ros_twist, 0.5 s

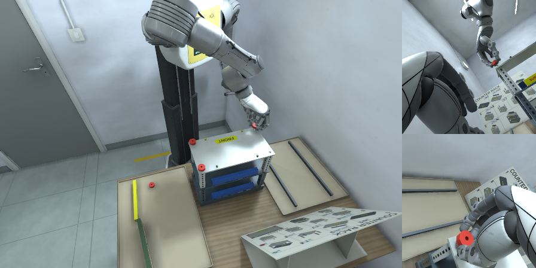R 534 -131 284, 0 0 -100, 98 21 0, 18, tips 16 34 134, 26 68 135, 7 67 135, -11 47 60. L 369 81 163, 75 -52 -42, -34 24 -91, 19, tips 12 -8 134, 22 -42 120, 5 -43 116, -11 -41 115. Base. Camera 825 -733 871, -50 50 -71, 72 70 -2

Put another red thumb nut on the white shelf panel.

right_twist: {linear: {x: 0.000, y: 0.001, z: -0.018}, angular: {x: 0.00, y: 0.00, z: 0.00}}
right_gripper: {position: 0.003}
right_thumb: {thumb_x: 0.000, thumb_y: 0.000, thumb_z: 0.000}
right_index: {index_x: 0.000, index_y: 0.000, index_z: 0.000}
right_middle: {middle_x: 0.000, middle_y: 0.000, middle_z: 0.000}
right_ring: {ring_x: 0.000, ring_y: 0.000, ring_z: 0.000}
left_twist: {linear: {x: 0.000, y: -0.001, z: 0.000}, angular: {x: 0.00, y: 0.00, z: 0.00}}
left_gripper: {position: 0.019}
left_thumb: {thumb_x: 0.000, thumb_y: 0.000, thumb_z: 0.000}
left_index: {index_x: 0.000, index_y: 0.000, index_z: 0.000}
left_middle: {middle_x: 0.000, middle_y: 0.000, middle_z: 0.000}
left_ring: {ring_x: 0.000, ring_y: 0.000, ring_z: 0.000}
cmd_vel: {linear: {x: 0.000, y: 0.000}, angular: {z: 0.000}}
